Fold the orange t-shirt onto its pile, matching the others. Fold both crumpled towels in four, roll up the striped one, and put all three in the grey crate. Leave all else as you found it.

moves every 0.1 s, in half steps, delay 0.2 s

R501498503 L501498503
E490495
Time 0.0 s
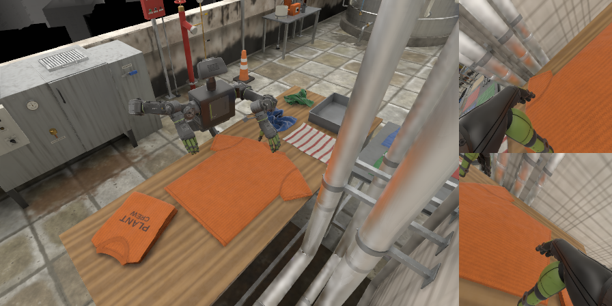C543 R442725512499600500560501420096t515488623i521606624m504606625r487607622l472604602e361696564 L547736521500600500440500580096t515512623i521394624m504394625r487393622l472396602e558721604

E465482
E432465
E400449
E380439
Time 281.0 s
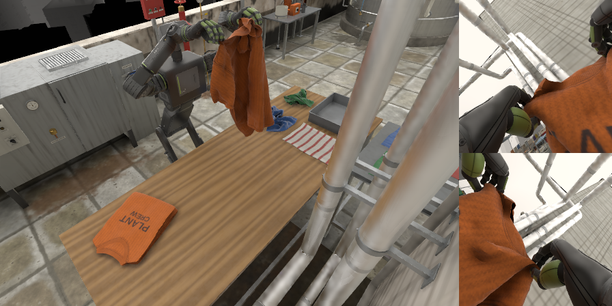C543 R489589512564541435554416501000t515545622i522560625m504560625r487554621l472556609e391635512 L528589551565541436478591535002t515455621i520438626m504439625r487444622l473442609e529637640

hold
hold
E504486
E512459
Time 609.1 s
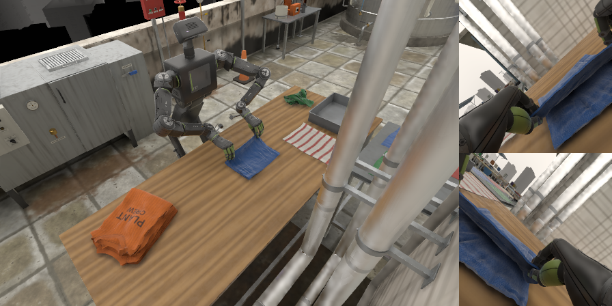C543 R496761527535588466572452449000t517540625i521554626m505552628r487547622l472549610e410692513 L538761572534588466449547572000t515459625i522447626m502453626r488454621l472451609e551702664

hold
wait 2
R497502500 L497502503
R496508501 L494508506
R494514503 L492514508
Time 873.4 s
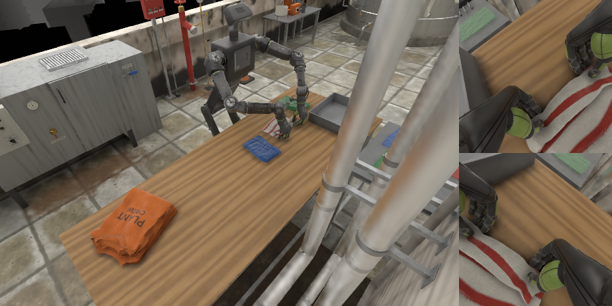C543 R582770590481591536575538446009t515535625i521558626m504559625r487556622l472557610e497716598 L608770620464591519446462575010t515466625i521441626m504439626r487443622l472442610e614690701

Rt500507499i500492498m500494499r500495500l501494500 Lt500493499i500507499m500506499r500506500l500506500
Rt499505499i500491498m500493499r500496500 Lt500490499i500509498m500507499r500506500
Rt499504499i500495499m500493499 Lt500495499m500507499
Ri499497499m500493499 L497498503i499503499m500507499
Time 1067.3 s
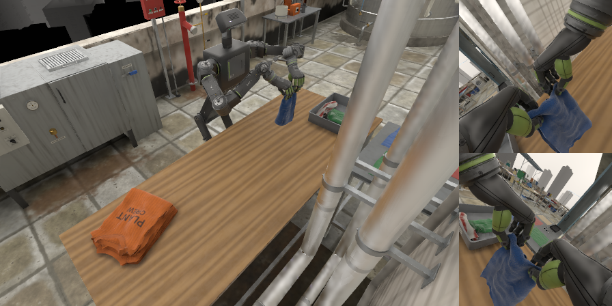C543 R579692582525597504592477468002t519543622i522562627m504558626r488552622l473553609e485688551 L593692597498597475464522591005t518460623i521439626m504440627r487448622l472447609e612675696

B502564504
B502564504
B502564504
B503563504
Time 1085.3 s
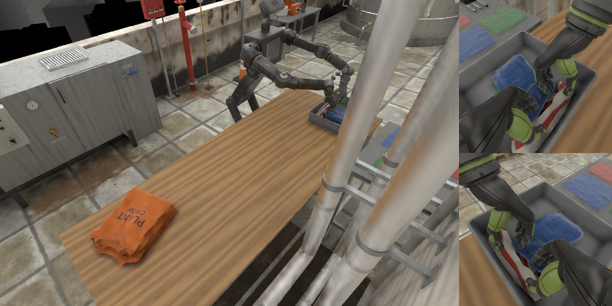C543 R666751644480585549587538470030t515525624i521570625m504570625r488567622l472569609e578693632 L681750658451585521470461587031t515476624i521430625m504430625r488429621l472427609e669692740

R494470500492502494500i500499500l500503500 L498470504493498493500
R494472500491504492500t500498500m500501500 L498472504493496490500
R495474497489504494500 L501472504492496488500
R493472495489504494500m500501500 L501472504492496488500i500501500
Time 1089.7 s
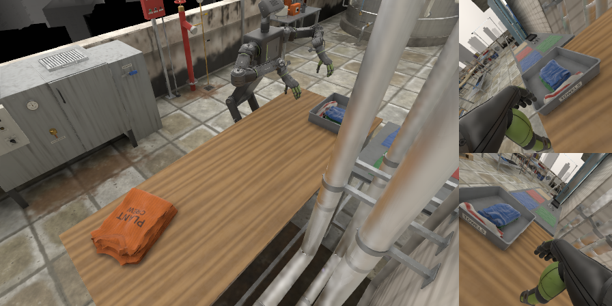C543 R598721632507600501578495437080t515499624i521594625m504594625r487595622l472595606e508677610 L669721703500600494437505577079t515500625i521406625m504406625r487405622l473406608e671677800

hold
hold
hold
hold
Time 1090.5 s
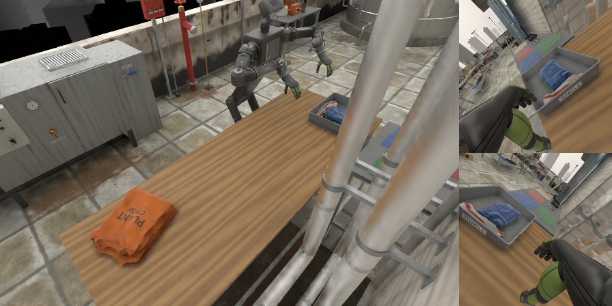C543 R598721632507600501578495437080t515499624i521594625m504594625r487595622l472595606e508677610 L669721703500600494437505577079t515500625i521406625m504406625r487405622l473406608e671677800

hold
hold
hold
hold
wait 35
done
